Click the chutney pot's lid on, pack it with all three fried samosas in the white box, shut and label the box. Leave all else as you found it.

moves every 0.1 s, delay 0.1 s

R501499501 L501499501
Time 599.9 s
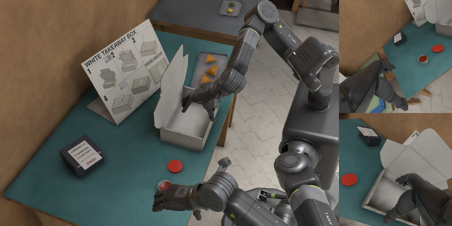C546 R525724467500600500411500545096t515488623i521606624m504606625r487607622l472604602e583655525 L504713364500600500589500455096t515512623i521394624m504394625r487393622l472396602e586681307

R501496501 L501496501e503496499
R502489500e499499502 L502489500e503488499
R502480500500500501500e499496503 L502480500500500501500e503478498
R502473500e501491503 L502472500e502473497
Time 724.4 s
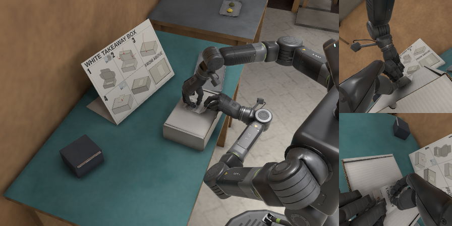C546 R524738496521598503404521485004t515536624i523553625m506556625r490540566l478539560e613687515 L537735490426557536552582475000t514459624i523446625m506446626r490457556l478458551e541736401

Ri502513503 Lt500502500i500498500m500498500
Ri502513503 Lt500502500i500497500m500497500
Ri502513503 Lt500505500i500494500m500494500r500501501l500501501
Ri503514503 Lt500509499i500492500m500493499r500502504l500500503
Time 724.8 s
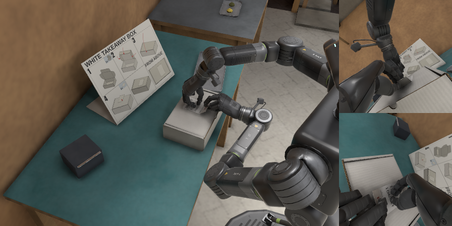C546 R525738496521598503404521484004t515536624i523554625m506557625r490540566l478539560e613687515 L538735490426557536552582475004t514462625i523444625m506443626r490457556l478458551e541736401

Rm500504502 Lt501509499m500494500l500501504
Ri503515503 Lt501507499i501497500r500501507l501503504
Ri503515504 Lt501504499l501502505
Lt501502500r500500504
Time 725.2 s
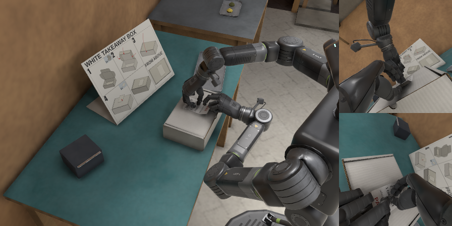C546 R525738496521598504404522484005t515536624i523555624m506557625r490540566l478539560e613687515 L537735489426557536552582475021t514473624i523437625m506437625r490460562l478461556e541736401

Ri503516504m500504503 Lt501500500r500500502
Ri503516504 Lt501498500l500500501
Ri503517504 Lr500500501l500500501
L503499498t502497501
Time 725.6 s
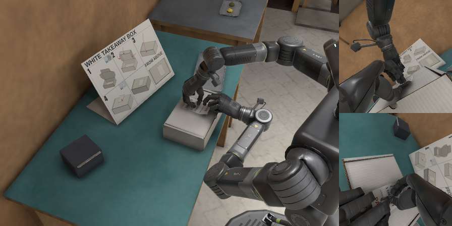C546 R525738496521598504404521484005t515536624i523555625m506557625r490540566l478539560e613687515 L538735489426557536552582475021t515473624i524437625m506437625r490460565l478461559e541736401

L506498497t502497501
Ri504518504 L509498496t501497500
L511496496500500500500t501496500
Rm501504502 L516494494t500496499
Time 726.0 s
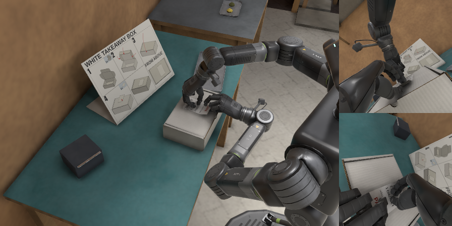C546 R525738496521598504404522484005t515536624i524556625m506557625r490540566l478539560e613687515 L539735488426557535552582476019t516471625i524437625m506437625r490459566l478461559e542737401

Ri504518504m501505502 L521491491
R502509500m501506503 L522491490t500498499
Ri503519504 L515494492t499501500
L508496495
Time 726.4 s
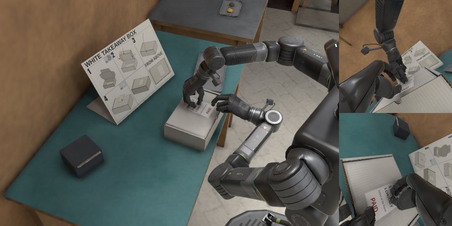C546 R525738496521598504404521485006t515536624i524557626m507558626r490540566l478539560e614687515 L546732486426557536551582475016t516468624i524437625m506437625r490459566l478461559e544738402

Le499498502
hold
hold
Rm500503501
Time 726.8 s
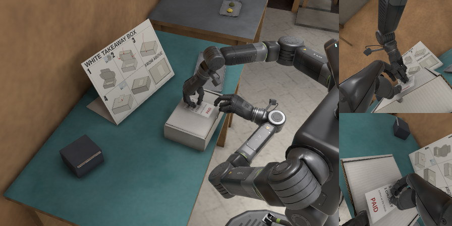C546 R525738496521598504404522485006t515536624i524557626m506558626r490540566l478539560e613687515 L548732485426557536552582475017t515469624i524437625m506437625r490459566l478461559e545737402

hold
Ri503519503 L498500501
L497500501
Ri504519503 L497500501
R501510500
hold
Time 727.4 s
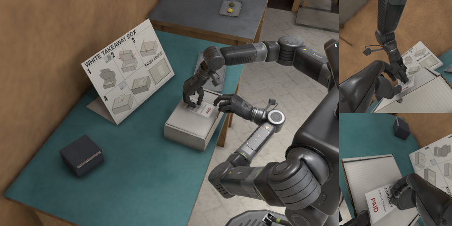C546 R525738496521598504404522485006t515536624i524557625m506558626r490540566l478539560e613687515 L547732485426557536552582475017t515469624i524437625m506437625r490459566l478461559e545737402

L499500500
Rm500502501
R499510501 L497499496
R494509503 L493495488
R490508505 L487491480
R487507507 L483489475e491510476
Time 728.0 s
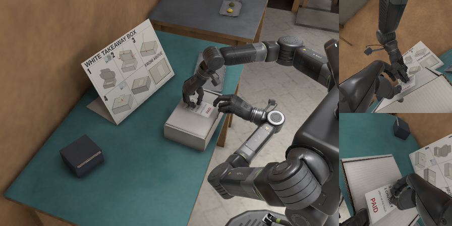C546 R524738496522598503404522484005t515536624i524556625m506557625r490540566l478539560e613687515 L547731483426557536551582475017t515469624i524437625m506437625r490459566l478461559e543738401

R486507508 L478489472e498517466
R487506508i503520504 L473489469e501521458
R490506506 L467487466e490513458
L463486464500500501500
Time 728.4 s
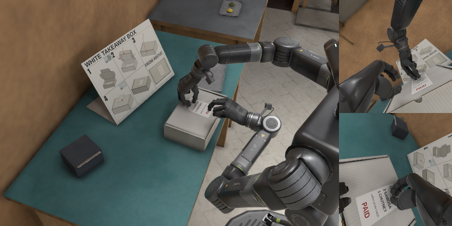C546 R519738499522598503404522484007t515536624i524558626m506559626r490540566l478539560e608686512 L538726471427558536552582475017t515469624i524437625m506437625r490459566l478461559e540744385

Rm500499499 L462486464500501501500e478500460
Rm500498499 L462487464e483502456
R502508500i503517502 L462487464e482498457
R507508498 L462486464500500500500e477491458
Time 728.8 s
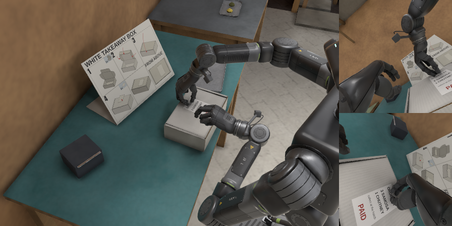C546 R518738499522598503404522484007t515536624i524558626m506558626r490540566l478539560e607686512 L523721457427557537551582474017t515469624i524437625m506437625r490459566l478461559e532744368

R512508495 L464486466e475486459
R515508492i503514503 L469488470e478484462
R517509490i503511502 L476490476500500500500e483486469
R519510490i502508502 L485493484
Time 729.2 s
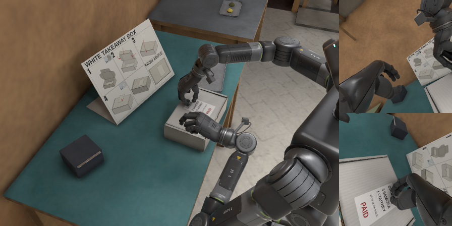C546 R521737499521598504403521485010t515536624i524565627m506558625r490540566l478539560e610686514 L511716445427557537551582474017t515469624i524437625m506437625r490459566l478461559e525740357

R519511490i502504501 L492496491
R520512491i502501501
R520512491i502498500
R520512492i501496499
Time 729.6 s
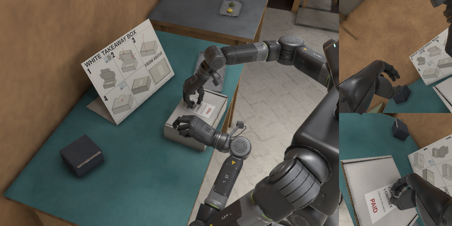C546 R526737495520598504403520485011t515536624i525567628m506558625r490540566l478539560e616687516 L506714441427557537551582474017t515469624i524437625m506437625r490459566l478461559e522737351

R520512492i501496499
R520511492i500496499
R520509492i500498500
R520508492i500499500
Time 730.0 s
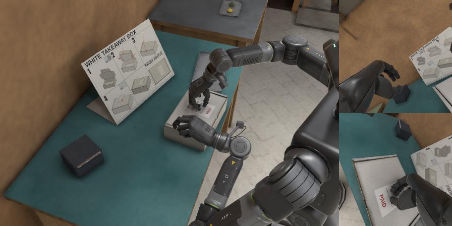C546 R532738492521598504403521485007t515536624i524558626m506558625r490540566l478539560e621688518 L506715441427557537551582474017t515469624i524437625m506437625r490459566l478461559e522737351

R518507493
R516507494
R513506495
Ri501504501
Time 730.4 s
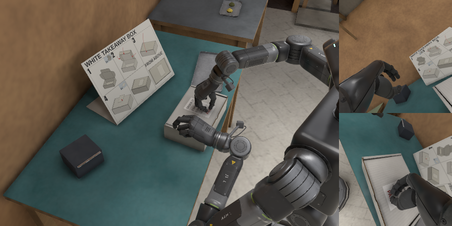C546 R538739489521598504404522485005t515536624i524555625m506558625r490540566l478539560e624688519 L506715441427557537551582474017t515469624i524437625m506437625r490459566l478461559e522737351

Ri501505501
hold
Ri501506502
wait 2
Ri501506502 L501499500
L502499500
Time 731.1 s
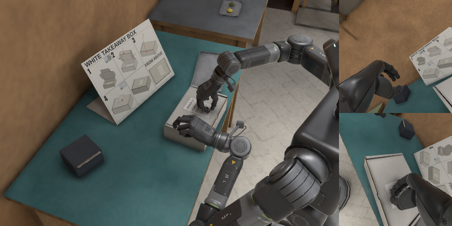C546 R539739489522598504404522485005t515536624i523556625m506557625r490540566l478539560e625688519 L507714441427557537551582474017t515469624i524437625m506437625r490459566l478461559e522737351

Ri501507502
hold
Ri501507503m500501501 L501500500
hold
Ri502508503 Lt500502500i500498500m500499500
R503498500 Lt500508500i500492500m500493500
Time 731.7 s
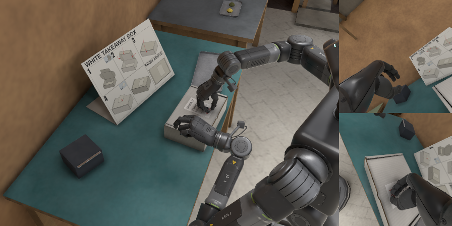C546 R539738489522598504404522485005t515536624i523556626m506557626r490540566l478539560e625688519 L507714441427557537551582474017t515469624i524437625m506437625r490459566l478461559e522737351

R503488500t500499500i502510502m500502500e500490502 Lt500513500i500487501m500488500
R503477502500500500500t500493500i502515501m500507500 Lt500516500i500484501m500484500
R503469507500501501500t500488500i500512498m500512499 Lt500514500i500486500m500486500
R508470520500504503500t500484500i499511498m500516499 Lm500491500
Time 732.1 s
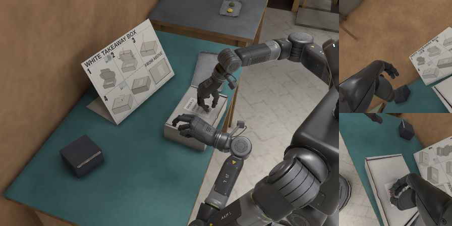C546 R540733490522597504404522485017t515533624i525568627m506562626r490540566l478539560e625684520 L507715441427557537551582474047t515484625i524422626m506422626r490459566l478461559e522738351

R513476534500508504500t500482500i499511499m500517500 Lt500505500
R517483545500510505500t500484500i499511500m500515500
R518486549500511506500
R518487550500511507500
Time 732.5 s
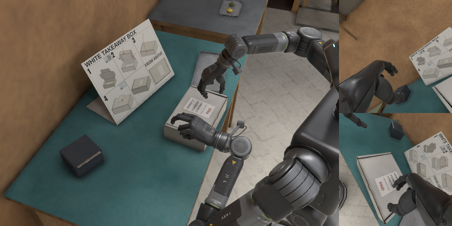C546 R544724503517599502402517495055t515512624i524582626m506582625r490540566l478539560e637681523 L507715441427557537551582474060t515491625i524416625m506416626r490459566l478461559e522738351

R518488549500511507500e534495503
R518488550500511506500
R517488549500511506500
R515489543501510506500
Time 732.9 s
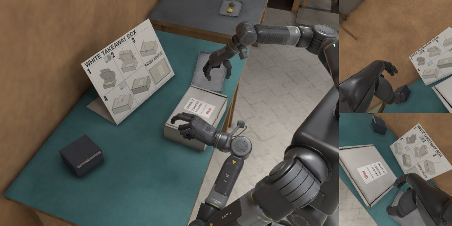C546 R551720523508600499401508510060t515509624i524584626m506584625r490540566l478539560e649680524 L507714441427557537551582474060t515491625i524416625m506416626r490459566l478461559e522737351

R513491535501508505500
R509493524501505503500
R505496514500503502500
R502497506
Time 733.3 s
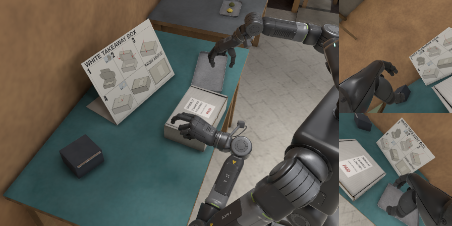C546 R555717535502600499402502519060t515509624i524584626m506584625r490540566l478539560e654680523 L507715441427557537551582474060t515491625i524416625m506416626r490459566l478461559e522737351

hold
hold
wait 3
L499499498
hold
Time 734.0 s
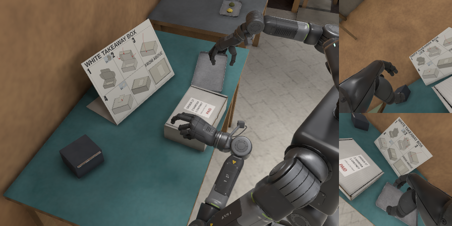C546 R555717537501600499402501520060t515509624i524584626m506584625r490540566l478539560e655680523 L507715441427557537551582474060t515491625i524416625m506416626r490459566l478461559e522737351

L500499498
hold
hold
hold
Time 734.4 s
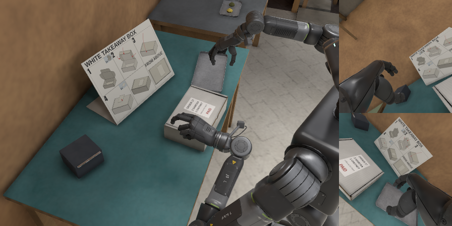C546 R555717537501600499402501520060t515509624i524584626m506584625r490540566l478539560e655680523 L507714441427557537551582474060t515491625i524416625m506416626r490459566l478461559e522737351

hold
hold
hold
hold
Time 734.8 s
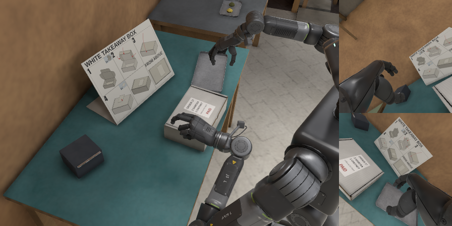C546 R555717537501600499402501520060t515509624i524584626m506584625r490540566l478539560e655680523 L507714441427557537551582474060t515491625i524416625m506416626r490459566l478461559e522737351

hold
hold
hold
hold
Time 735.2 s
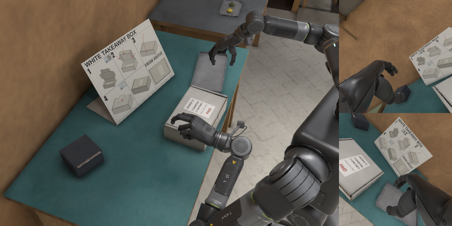C546 R555717537501600499402501520060t515509624i524584626m506584625r490540566l478539560e655680523 L507714441427557537551582474060t515491625i524416625m506416626r490459566l478461559e522737351

done
